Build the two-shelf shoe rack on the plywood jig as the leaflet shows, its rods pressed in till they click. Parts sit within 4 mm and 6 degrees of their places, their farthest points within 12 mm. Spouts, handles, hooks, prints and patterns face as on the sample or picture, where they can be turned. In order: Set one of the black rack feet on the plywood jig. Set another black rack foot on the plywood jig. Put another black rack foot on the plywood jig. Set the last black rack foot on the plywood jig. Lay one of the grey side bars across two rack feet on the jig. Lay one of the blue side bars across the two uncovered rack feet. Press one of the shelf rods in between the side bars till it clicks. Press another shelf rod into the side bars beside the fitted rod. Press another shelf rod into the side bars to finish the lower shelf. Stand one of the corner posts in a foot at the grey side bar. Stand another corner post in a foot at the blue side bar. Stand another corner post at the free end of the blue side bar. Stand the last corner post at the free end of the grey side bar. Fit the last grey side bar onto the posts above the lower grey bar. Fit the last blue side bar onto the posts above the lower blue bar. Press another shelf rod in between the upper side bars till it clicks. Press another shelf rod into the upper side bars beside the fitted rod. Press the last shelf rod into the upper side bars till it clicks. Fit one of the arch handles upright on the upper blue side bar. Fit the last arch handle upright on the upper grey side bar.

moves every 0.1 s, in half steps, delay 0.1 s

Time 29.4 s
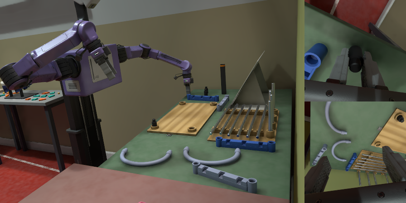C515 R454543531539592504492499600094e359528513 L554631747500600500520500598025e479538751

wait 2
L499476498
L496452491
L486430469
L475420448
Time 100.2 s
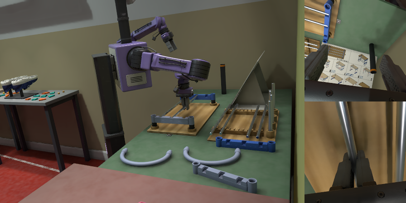C515 R537623633501600500410500545029e549551552 L534543729537592488531500595094e442521769

hold
R500496500
R500474500
R502450499e502478492
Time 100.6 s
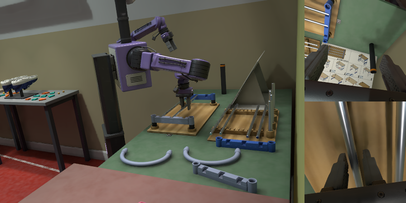C515 R537623633501600500410500544029e549550552 L534542729537592488531500595094e442521769

R512440493e500472485
R527442485500500500521e494472476
R554446471e487468463
R579448460e481468455
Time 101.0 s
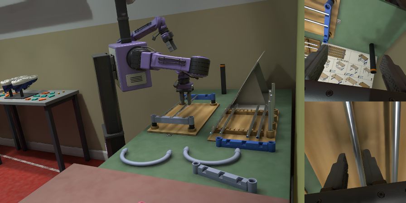C515 R539614632501600500410500544044e549547549 L533543729537592488531500595094e442521769

R601452451e478468452
R612456448e477478456
R619464445498500499500
R621472446
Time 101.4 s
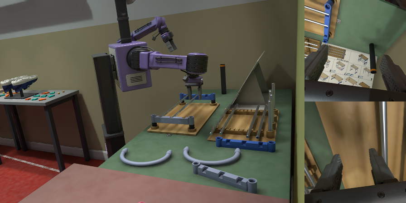C515 R554606625500600501410500544050e545542542 L534543729537592488531500595094e442521769

R623482444
R625490445
R625496445500500500500e500502500
R625500445e504508507
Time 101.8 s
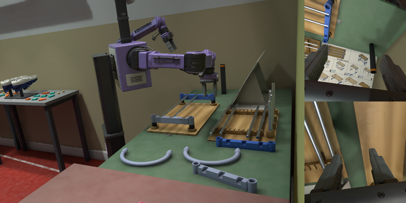C515 R574602616500600500410500544050e543539538 L534543729537592488531500595094e442521769

R623506444e507512512
R623508444e511512520
R622510442
R622508440
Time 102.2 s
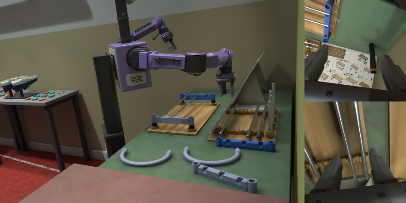C515 R598603605500600500410500544050e545541541 L534543729537592488531500595094e442521769

R620506440
R614504440
R598502446
R579498455e521506545
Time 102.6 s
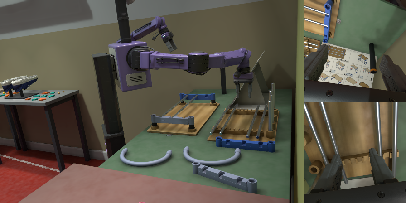C515 R618604595499600500410499544050e549541549 L534543729537592488531500595094e442521769

R549498472e512508530
hold
hold
hold
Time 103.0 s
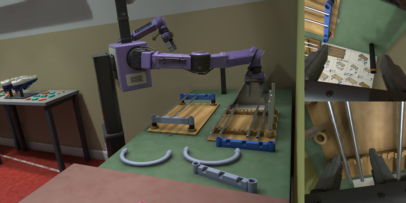C515 R626603590500600500410500544050e551542553 L534543729537592488531500595094e442521769

R499500502500500500500
hold
hold
hold
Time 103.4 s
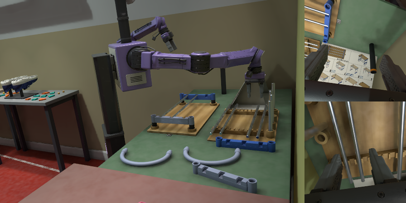C515 R626603590500600500410500544050e551542553 L534543729537592488531500595094e442521769

R489512478500500500481
R479524457
R468540435
R466548428
R465556430
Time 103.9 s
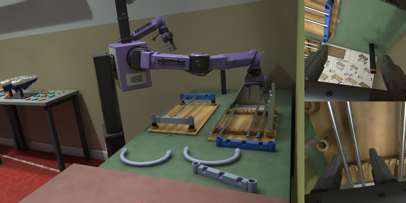C515 R623607585500600500410500544050e548543547 L534543730537592488531500595094e442521769

R471562440
R479570461e483526479
R489576480e489530495
R496576493e499532510
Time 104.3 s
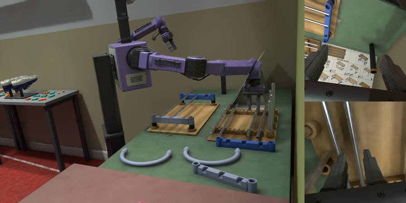C515 R618618574500600500410500544031e543547540 L533543729537592488531500595094e442521769

R499570498e504530516
R500558500
R500544500
R500526500
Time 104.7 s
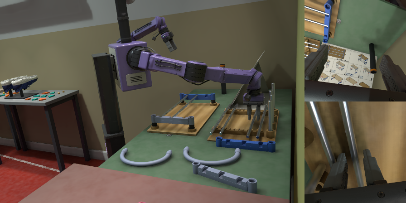C515 R617629574500600500410500544031e543551542 L534543729537592488531500595094e442521769

hold
R498504499
hold
R500500500500502500469
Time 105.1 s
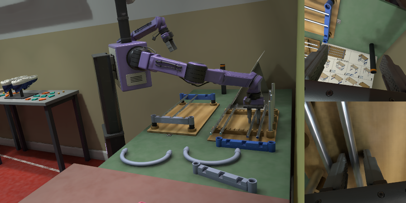C515 R617632574500600500410500544031e544552543 L534543729537592488531500595094e442521769

hold
hold
hold
hold
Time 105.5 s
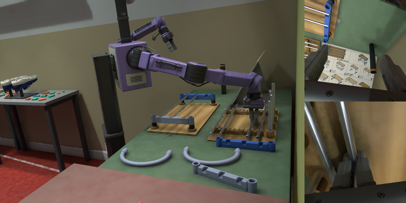C515 R617632574500600500411500545011e544552543 L534543729537592488531500595094e442521769

hold
R498478499
R493458502
R475452510
R449458519
R422462528
